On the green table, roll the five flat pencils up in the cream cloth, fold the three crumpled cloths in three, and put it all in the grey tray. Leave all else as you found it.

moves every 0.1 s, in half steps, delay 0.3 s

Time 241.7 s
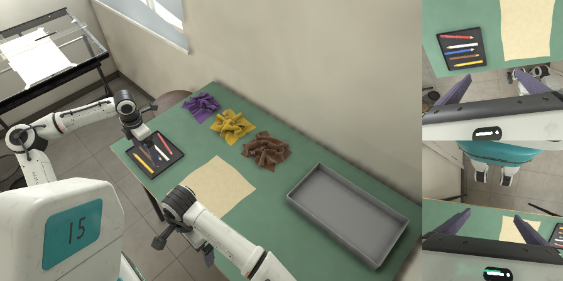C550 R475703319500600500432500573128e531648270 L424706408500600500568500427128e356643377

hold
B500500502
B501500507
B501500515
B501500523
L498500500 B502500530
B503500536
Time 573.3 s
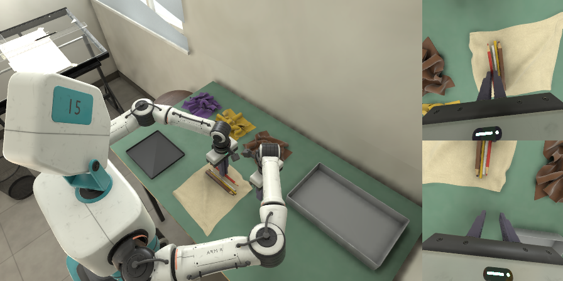C550 R536743381500600500573500569040e524670307 L497748411500600500427500432007e426674434

L500504500
L500510498
L500516498
L502518496
L502518496
L500518496
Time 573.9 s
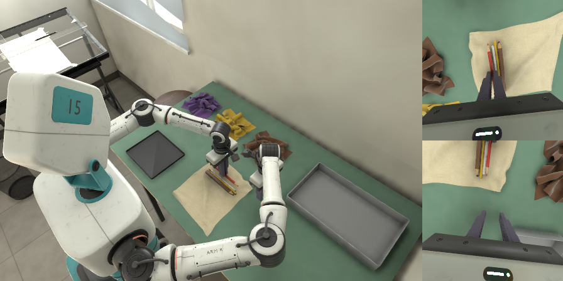C550 R536743381500600500573500569040e524670307 L497749411500600500427500432007e426675434

L500516498
L500512498
hold
hold
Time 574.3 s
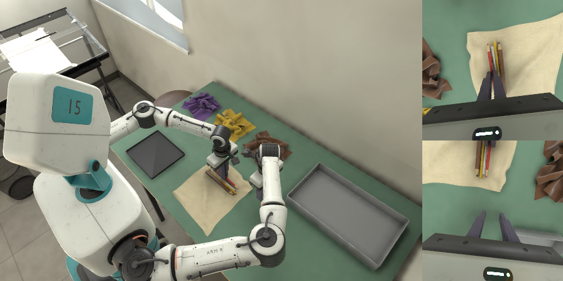C550 R536743381500600500573500569040e524670307 L498752410500600500427500432007e427677434

hold
L500500500500498500507
hold
hold
hold
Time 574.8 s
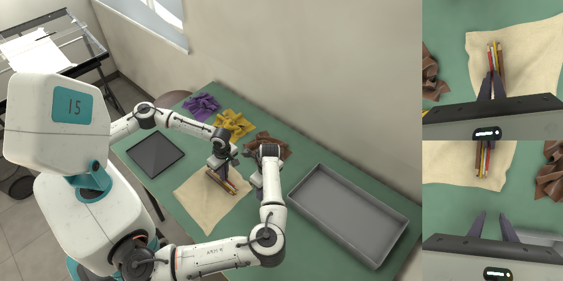C550 R536743381500600500573500569040e524670307 L497754409500600500427500432007e427678433

hold
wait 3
L500490502
L500482502
L498478502
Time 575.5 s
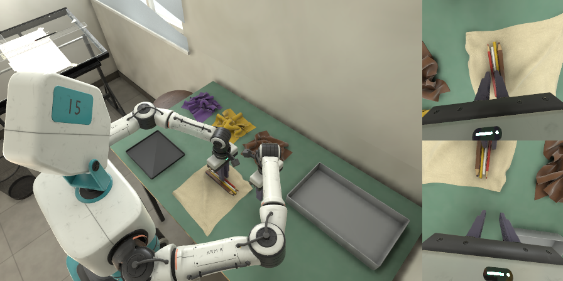C550 R536743381500600500573500569040e524670307 L497754409500600500428500431014e427678433

L497478504500500500503
L495486513
R500500502 L494494521498500500507
R495502507 L490496531
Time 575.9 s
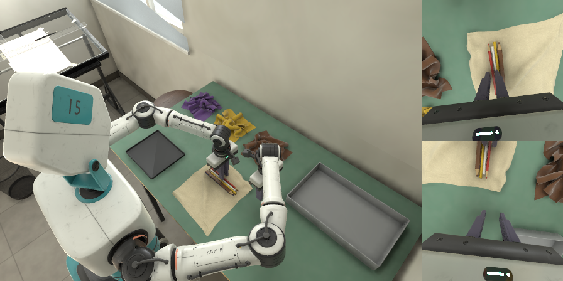C550 R536743381500600500573500569040e524670307 L497751410500600500427500431014e426676434

R488506514 L485498542500500500507e479492523
R481508522 L480498549
R474510531 L478498555500502500507
R468512536 L479498557
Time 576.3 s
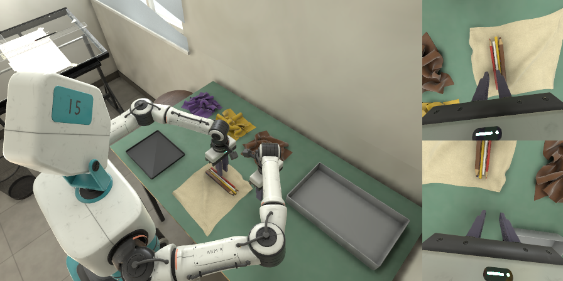C550 R536743382500600500573500569040e524671308 L496749413500600500428500431021e424675437

R466514538 L478500555500500500505
R468512538 L482500551
R472510534 L485498542
R479508525 L488498532
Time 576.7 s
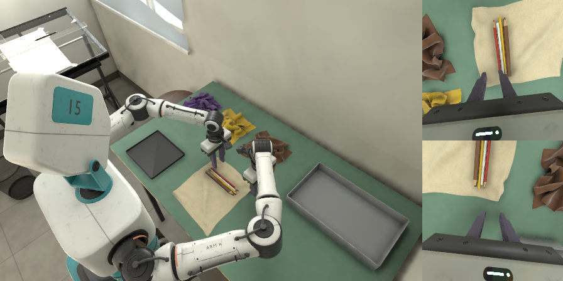C550 R531745387500600500573500569040e523672314 L492748425500600500427500432035e418675443

R486506516 L492500521
R493502509 L497500508
R498500502e498492504 L498500502500500502503
hold
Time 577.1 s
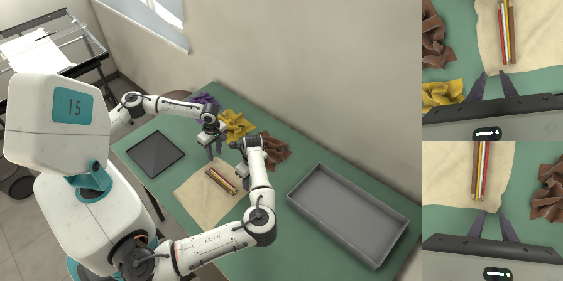C550 R524748395500600500573500569040e521673321 L488748436501600500427500432040e413675447

hold
hold
hold
hold
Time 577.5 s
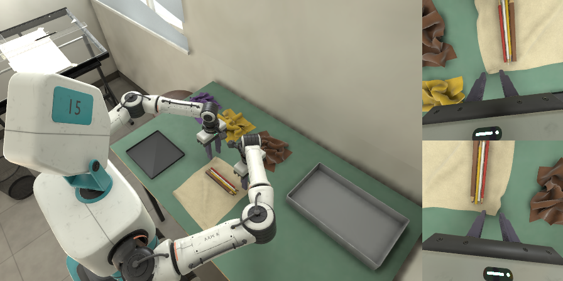C550 R523748397500600500573500569040e521672322 L487748437500600500427500432040e413675447

R500506500 L502506500
R502514502 L504512502500500498497
R502522504 L504522502
R500528504 L506528501e509508495
R502532504 L506532501
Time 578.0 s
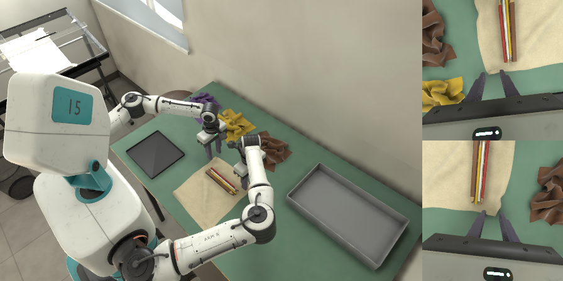C550 R523749397500600500573500569040e521672322 L487749437500600500427500432043e413675447

R504530503500500500497 L506528501
R502522504 L504524502
R500516502 L504516502
R500508502 L502508500
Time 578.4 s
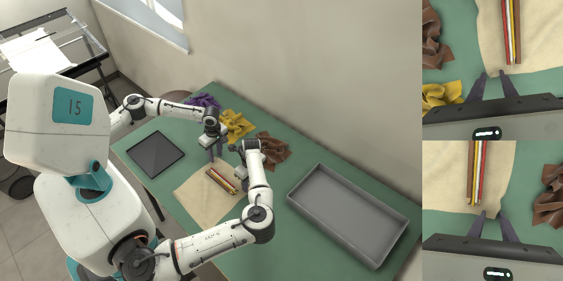C550 R524755397500600500573500569040e521675323 L489755437500600499427500432040e414678446

L500502500502500500497
L500502500500500500497
R500502500 L500502500500500500497
hold
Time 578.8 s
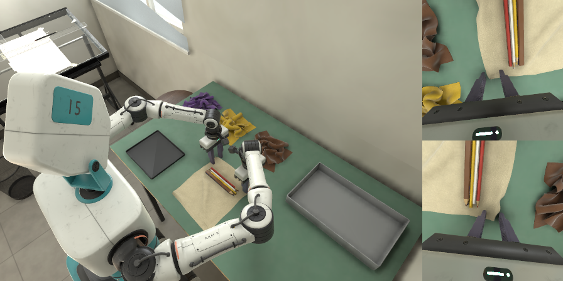C550 R524758398500600500573500569037e520677324 L489758437500600500427500432040e415680445

hold
R500502498500502500497 L500502500500500500497
R498502498 L498502498
R496502497500500500497 L498502498500500500497
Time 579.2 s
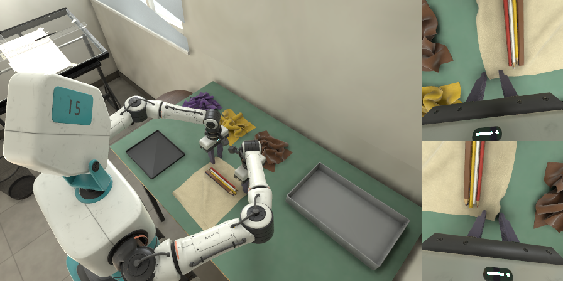C550 R524758398500600500573500569037e520677324 L489758437500600500427500432037e415680445

R498502496500500500497 L498502496
R498502496 L498502496500500500497
R498502498500500500497 L496502497
R498502496 L498502496500500500497
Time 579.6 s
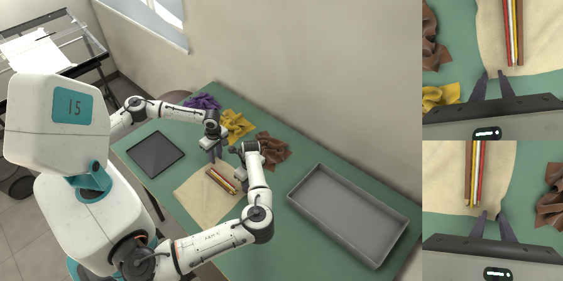C550 R523758398500600500573500568034e521677324 L489758437500600500427500432031e415680446

R498502496500500500497 L498502496
R496502497 L498502496500500500497
R496502497500500500497 L496502497
L498502496500500500497
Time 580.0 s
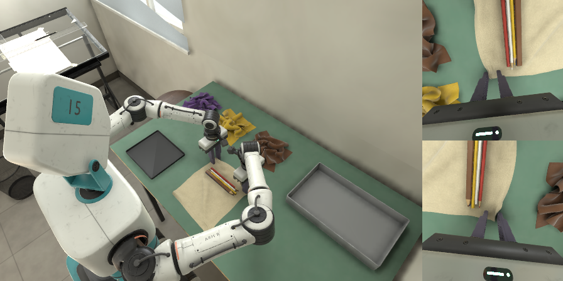C550 R523758397500600500573500568028e521677323 L488758436500600500427500432025e414680446

R498502498500500500497 L498502496
R498502496 L498502498500500500497
R498502496500500500497 L496502497
R495502495 L495502495500500500497
